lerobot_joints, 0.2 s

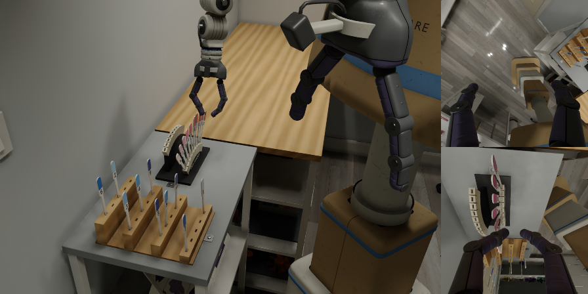R joints 54 102 -113 106 -21 6 -47, 144 -528 176, 18 21 -96, -71 70 2, 18, tips 0 -18 146, 0 17 146. L joints 134 18 -108 96 -83 41 -107, 369 178 536, 0 0 -100, 0 -100 0, 126, tips 0 75 146, 0 -74 147. Torso joints 724. Base. Camera 672 441 770, -43 -72 -54, -87 50 2
{"right_j1.pos": 54.1, "right_j2.pos": 102.3, "right_j3.pos": -113.5, "right_j4.pos": 105.8, "right_j5.pos": -20.8, "right_j6.pos": 6.3, "right_j7.pos": -47.3, "right_grip.pos": 15, "right_thumb_x.pos": 0.0, "right_thumb_y.pos": -17.7, "right_thumb_z.pos": 145.7, "right_index_x.pos": 0.0, "right_index_y.pos": 17.3, "right_index_z.pos": 146.5, "left_j1.pos": 134.3, "left_j2.pos": 18.0, "left_j3.pos": -108.4, "left_j4.pos": 95.9, "left_j5.pos": -83.2, "left_j6.pos": 41.2, "left_j7.pos": -106.5, "left_grip.pos": 100, "left_thumb_x.pos": 0.0, "left_thumb_y.pos": 74.5, "left_thumb_z.pos": 146.0, "left_index_x.pos": 0.0, "left_index_y.pos": -74.0, "left_index_z.pos": 146.6, "t1.pos": 723.9, "forward.pos": 0.0, "left.pos": 0.0, "turn_left.pos": 0.0}

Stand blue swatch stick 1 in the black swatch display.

{"right_j1.pos": 54.7, "right_j2.pos": 97.7, "right_j3.pos": -110.0, "right_j4.pos": 113.5, "right_j5.pos": -25.3, "right_j6.pos": -4.6, "right_j7.pos": -39.9, "right_grip.pos": 15, "right_thumb_x.pos": 0.0, "right_thumb_y.pos": -17.7, "right_thumb_z.pos": 145.6, "right_index_x.pos": 0.0, "right_index_y.pos": 17.4, "right_index_z.pos": 146.4, "left_j1.pos": 134.3, "left_j2.pos": 18.1, "left_j3.pos": -108.3, "left_j4.pos": 96.1, "left_j5.pos": -83.2, "left_j6.pos": 41.2, "left_j7.pos": -106.4, "left_grip.pos": 100, "left_thumb_x.pos": 0.0, "left_thumb_y.pos": 74.6, "left_thumb_z.pos": 146.0, "left_index_x.pos": 0.0, "left_index_y.pos": -74.0, "left_index_z.pos": 146.6, "t1.pos": 723.9, "forward.pos": 0.0, "left.pos": -0.1, "turn_left.pos": 0.0}
